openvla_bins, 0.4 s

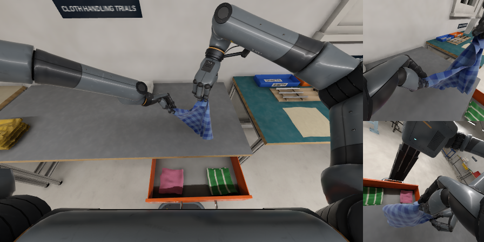R 92 -93 482, 0 62 79, -56 65 -51, 0, tips 13 37 123, 24 49 124, 6 53 126, -13 47 121. L -43 -54 613, 58 66 49, -36 74 -57, 0, tips 17 -42 124, 24 -53 125, 6 -52 125, -13 -48 121. Base. Head 0 52. Camera 1483, 0 -62 -79

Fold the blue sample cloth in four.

130 135 125 129 124 124 0 128 128 128 128 128 128 128 128 128 128 128 128 128 101 126 143 130 173 0 128 128 128 128 128 128 128 128 128 128 128 128 128 128 128 128 128
